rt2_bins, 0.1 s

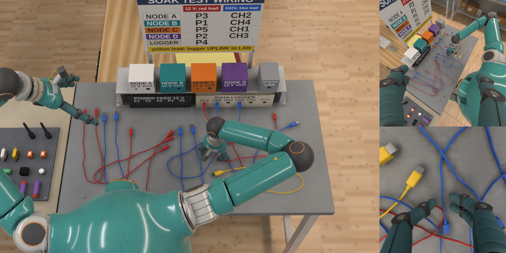R 319 -351 878, 4 1 -100, 66 75 3, 25, tips 0 -21 146, 12 20 147, -12 21 146. L 295 29 1414, 19 -60 -78, -95 -30 0, 126, tips 0 75 145, 12 -74 147, -12 -74 147. Base. Camera -428 -143 2433, 50 -8 -86, -19 -98 -2

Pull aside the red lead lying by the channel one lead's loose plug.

0 132 122 128 128 128 128 204 128 128 128 128 128 128 128 128 128 128 128 128 128 128 128 0 128 128 128 128 128 128 128 128 128 128 128 128
